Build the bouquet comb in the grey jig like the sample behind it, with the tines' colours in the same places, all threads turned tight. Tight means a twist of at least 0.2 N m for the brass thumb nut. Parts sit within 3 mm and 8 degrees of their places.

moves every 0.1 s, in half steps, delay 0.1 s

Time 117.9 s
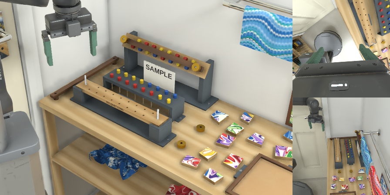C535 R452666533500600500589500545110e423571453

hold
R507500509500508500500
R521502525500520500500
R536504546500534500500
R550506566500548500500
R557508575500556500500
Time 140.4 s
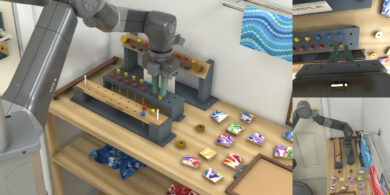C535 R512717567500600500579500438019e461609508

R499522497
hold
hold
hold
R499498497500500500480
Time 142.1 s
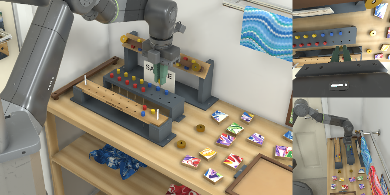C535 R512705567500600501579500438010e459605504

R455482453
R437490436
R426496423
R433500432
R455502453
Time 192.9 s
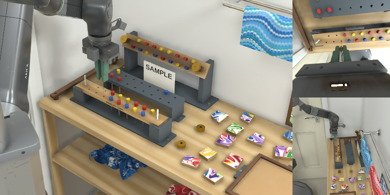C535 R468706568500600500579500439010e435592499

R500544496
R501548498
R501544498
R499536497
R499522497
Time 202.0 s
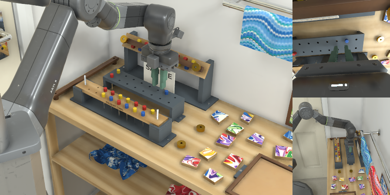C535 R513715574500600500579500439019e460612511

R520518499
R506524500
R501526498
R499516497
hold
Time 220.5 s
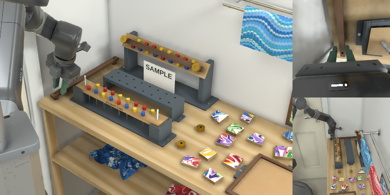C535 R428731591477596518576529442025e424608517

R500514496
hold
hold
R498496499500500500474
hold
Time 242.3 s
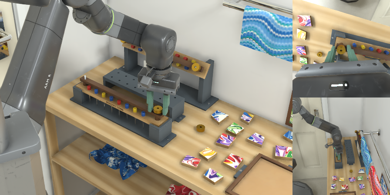C535 R510714539500600500404500528034e459595492

R498498499501400498500
R498498499500388500500
R499498497500384500500
R499498497500382500500
R498498499500380500500
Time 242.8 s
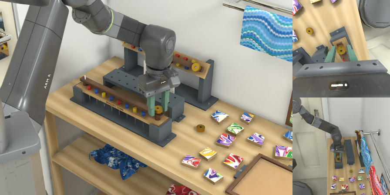C535 R510714539500600500423500437034e459594492

R500498500500382500500
R500498500500382500500
R499498497500382500500
R499500497500382500500
R499500497498382499500
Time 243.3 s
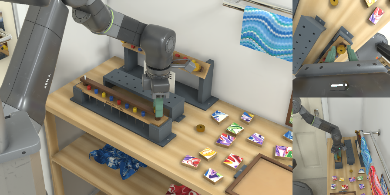C535 R510714539500600500523500403034e459594492

R498498499498382499500
R498498499500382500500
R498498499500382500500
R499498497500382500500
R498498499500382500500
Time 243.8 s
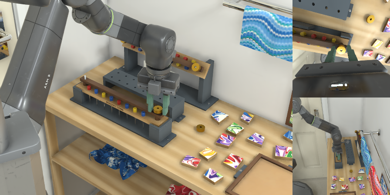C535 R510714539500600500597500477034e459594492

R499498497500382500500
R498498499500382500500
R498498499500382500500
R500500500500382500500
R501500498500382500500
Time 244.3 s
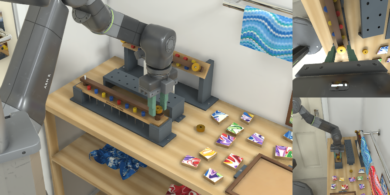C535 R510714539500600500564500577034e459594492

R499498497500382500500
R498498499501382498500
R498498499501382498500
R499498497500392500500
R499498497500410500500
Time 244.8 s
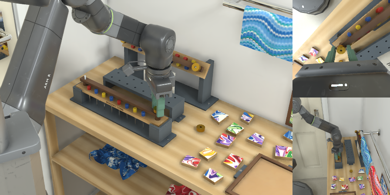C535 R510714539500600500461500592034e459594492

R498500499500440500466
R498500499500474500500
R500498500500494500500
R501498498
hold
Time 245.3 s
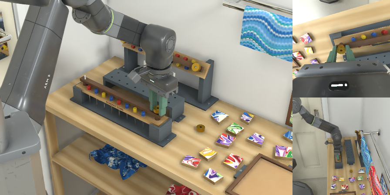C535 R510714539500600500431500572026e459594492

hold
R499498497500516500500
R498498499500544500500
R498498499500574500500
R498498499500600500500
R499498497500614500500
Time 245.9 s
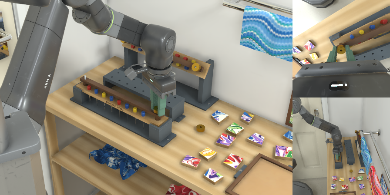C535 R510714539500600500456500590026e459594492

R499498497500618500500
R498498499500618500500
R498498499500618500500
R498498499500618500500
R499498497500620500500
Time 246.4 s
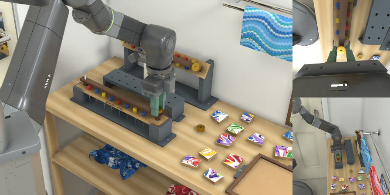C535 R510714539500600500559500581026e459594492

R499498497500620500500
R498498499500618500500
R498498499500618500500
R498498499500618500500
R501498498500618500500
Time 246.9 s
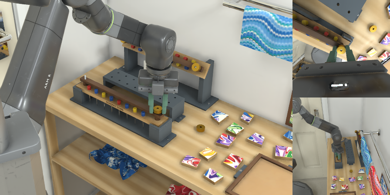C535 R510714539500600500598500482026e459594492

R501498498500618500500
R499498497500618500500
R498498499500618500500
R498498499500620500500
R498500499500620500500
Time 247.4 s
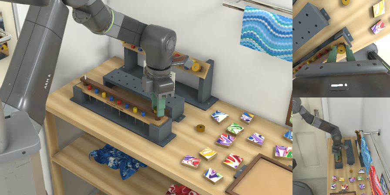C535 R510714539500600500528500404026e459594492

R498500499500618500500
R498500499500618500500
R498500499500618500500
R499500497500618500500
R499500497500618500500
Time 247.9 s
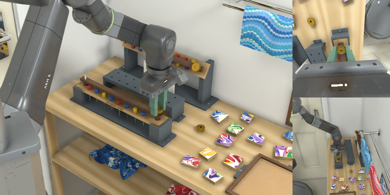C535 R510714539500600500427500432026e459594492

R499500497500620500500
R498500499500608500500
R498500499500588500500
R498498499500560500500
R498498499500528500500
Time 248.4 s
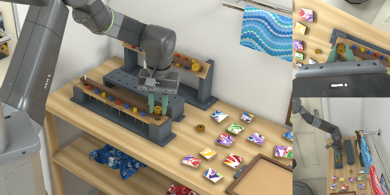C535 R510714539500600500403500526026e459594492

hold
hold
R499498497500500500510
R499498497500500500508
hold
hold
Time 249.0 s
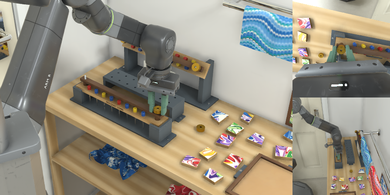C535 R510714539500600500407500538027e459594492

R498500499500494500500
R498498499500470500500
R498498499500440500500
R501498498500412500500
R501498498500392500500
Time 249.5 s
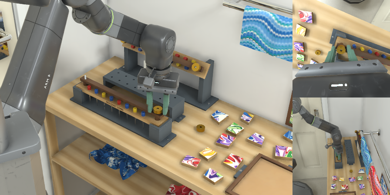C535 R510714539500600500401500516034e459594492

R498498499500384500500
R498498499500382500500
R498498499500382500500
R499498497500382500500
R499498497500382500500
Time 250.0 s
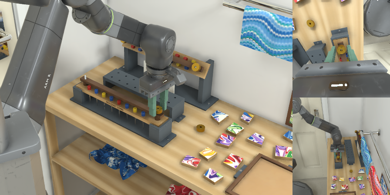C535 R510714539500600500438500421034e459594492

R499500497500382500500
R498500499500380500500
R498498499500380500500
R500498500500382500500
R501498498500382500500
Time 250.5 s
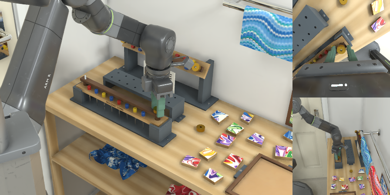C535 R510714539500600500543500410034e459594492

R499500497500382500500
R498498499500382500500
R498498499500382500500
R498498499500382500500
R499500497501382498500
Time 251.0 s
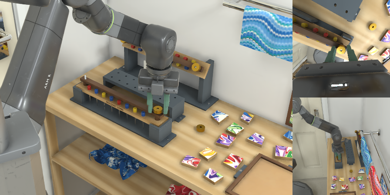C535 R510714539500600500600500498034e459594492

R499500497501380498500
R498498499500380500500
R498498499500382500500
R498498499500382500500
R499498497500382500500
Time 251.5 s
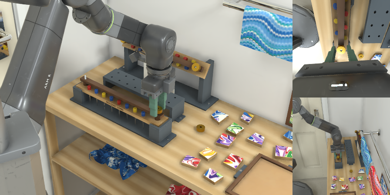C535 R510714539500600500546500589034e459594492

R501498498501382498500
R501500498501384498500
R498498499500400500500
R498498499500424500466
R498498499500458500500
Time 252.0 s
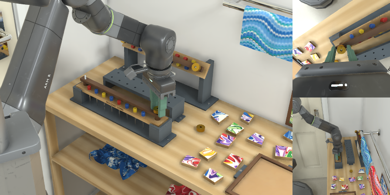C535 R510714539500600500445500584034e459594492

R498498499500486500500
hold
R499500497
hold
R499500497500506500500
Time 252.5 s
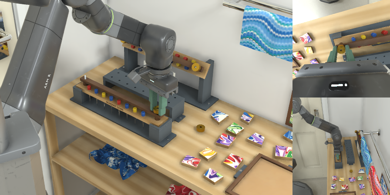C535 R510714539500600500430500572024e459594492

R499500497500530500500
R499500497500558500500
R499500497500588500500
R499500497500608500500
R499500497500616500500
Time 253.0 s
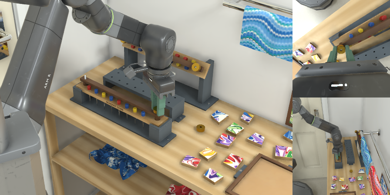C535 R510714539500600500465500594024e459594492

R499500497500618500500
R498500499500618500500
R498500499500618500500
R498500499500620500500
R500500500500620500500
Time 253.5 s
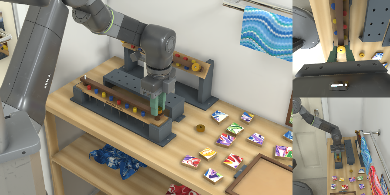C535 R510714539500600500567500574024e459594492

R500500500500618500500
R499500497500618500500
R499500497500618500500
R499500497500618500500
R498500499500618500500
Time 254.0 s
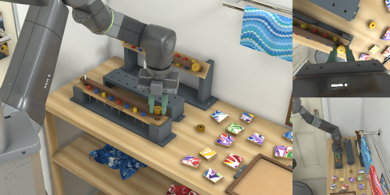C535 R510714539500600500596500472024e459594492

R498500499500620500500
R500500500500620500500
R501500498500618500500
R499500497500618500500
R499500497500618500500
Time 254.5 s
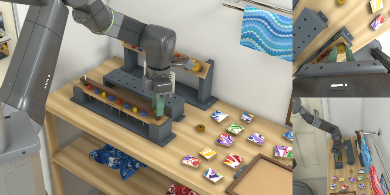C535 R510714539500600500518500402024e459594492

R498500499500618500500
R498500499500618500500
R498500499500618500500
R498500499500618500500
R499500497500620500500
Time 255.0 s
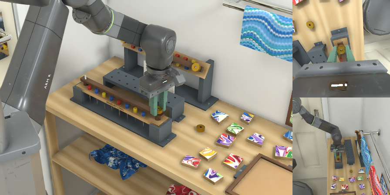C535 R510714539500600500420500440024e459594492

R499500497500616500500
R499500497500598500500
R498500499500576500500
R498500499500544500500
hold
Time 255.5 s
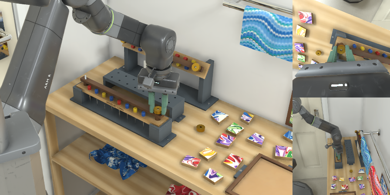C535 R510714539500600500405500531024e459594492

hold
hold
R498500499500500500510
hold
hold
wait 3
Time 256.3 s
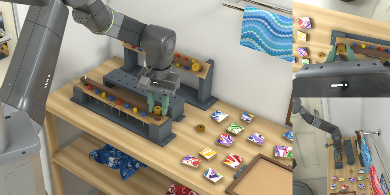C535 R510714539500600500407500537034e459594492

R499498497500484500500
R499498497500456500500
R499498497500426500500
R500498500500400500500
R500498500500386500500
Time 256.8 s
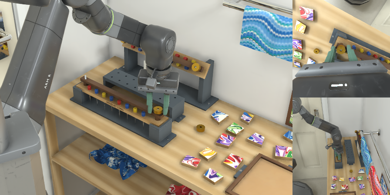C535 R510714539500600500400500507034e459594492

R498500499500382500500
R499500497500382500500
R499498497500382500500
R499498497500382500500
R498498499500382500500
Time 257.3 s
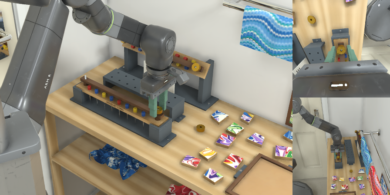C535 R510714539500600500448500415034e459594492

R498498499500382500500
R498498499500382500500
R499500497500382500500
R501500498500382500500
R500498500500382500500
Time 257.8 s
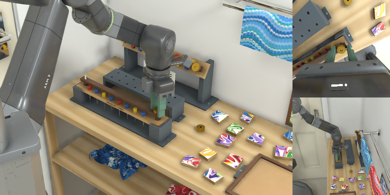C535 R510714539500600500553500415034e459594492

R498498499500382500500
R498498499500380500500
R499498497500380500500
R499498497500382500500
R498500499500382500500
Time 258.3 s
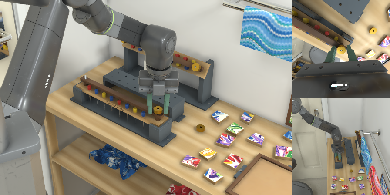C535 R510714539500600500599500510034e459594492

R498500499501382498500
R498498499501382498500
R499498497500382500500
R501498498500382500500
R500498500500382500500
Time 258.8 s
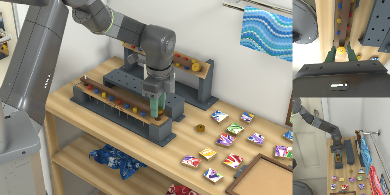C535 R510714539500600500535500593034e459594492

R498498499500382500500
R498500499500392500500
R499500497500410500500
R499498497501440498466
R499498497501474498500
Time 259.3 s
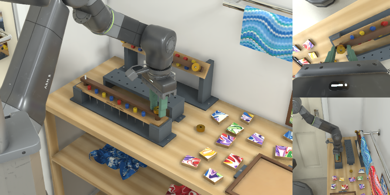C535 R510714539500600500439500580034e459595492

R498498499500494500500
hold
R498498499500516500500
R498498499500544500500
R498498499500576500500
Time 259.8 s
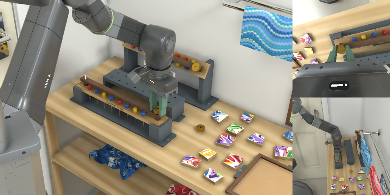C535 R510714539500600500434500575026e459594492

R498500499500600500500
R499500497502612501500
R499500497502618501500
R500500500500620500500
R500500500500618500500
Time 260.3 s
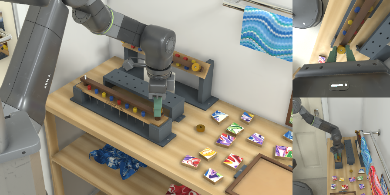C535 R510714539500600500519500598026e459594492

R498500499500618500500
R499500497500618500500
R499500497500618500500
R499500497500620500500
R499500497501620498500
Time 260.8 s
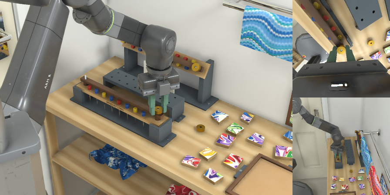C535 R510714539500600500596500527026e459595492

R498500499501618498500
R498500499500618500500
R498500499500618500500
R498500499500618500500
R498500499500618500500
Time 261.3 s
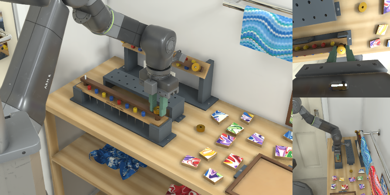C535 R510714539500600500567500426026e459595492

R498500499500618500500
R498500499500620500500
R498500499500620500500
R498500499500618500500
R498500499500618500500
